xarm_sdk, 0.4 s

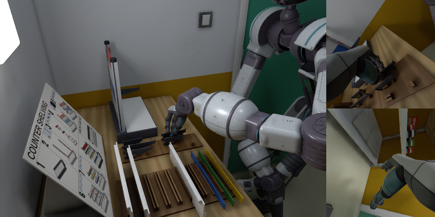R 234 -2 364, -10 -67 -73, 98 -18 3, 119, tips 21 -14 152, 30 130 154, 6 130 154. L 665 100 899, 28 -1 -96, -11 99 -5, 9, tips 21 -43 153, 34 -72 154, 9 -73 155. Base. Camera 838 1021 1534, -13 -87 -48, -99 16 -3
right.set_servo_cartesian([234.3, -1.8, 363.7, 177.8, 42.8, 78.4])
right.set_gripper_position(850)
right.move_thumb(21.3, -13.6, 151.9)
right.move_index(29.9, 129.7, 153.6)
right.move_middle(5.8, 130.3, 154.5)
left.set_servo_cartesian([665.3, 100.5, 899.4, -177.3, 15.8, -172.9])
left.set_gripper_position(65)
left.move_thumb(21.3, -43.0, 153.2)
left.move_index(33.6, -72.4, 154.4)
left.move_middle(8.6, -72.6, 154.7)
base.move(0.0, 0.0, 0.0)

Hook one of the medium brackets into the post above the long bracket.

right.set_servo_cartesian([234.1, -1.8, 363.6, 177.8, 42.8, 78.4])
right.move_thumb(21.2, -13.5, 151.9)
right.move_index(30.0, 129.5, 153.6)
right.move_middle(5.7, 130.2, 154.5)
left.set_servo_cartesian([664.7, 100.7, 898.4, -177.3, 15.8, -172.9])
left.set_gripper_position(0)
left.move_thumb(21.3, -48.2, 153.2)
left.move_index(33.6, -68.4, 154.3)
left.move_middle(8.6, -67.4, 154.7)
base.move(-0.1, 0.0, 0.0)
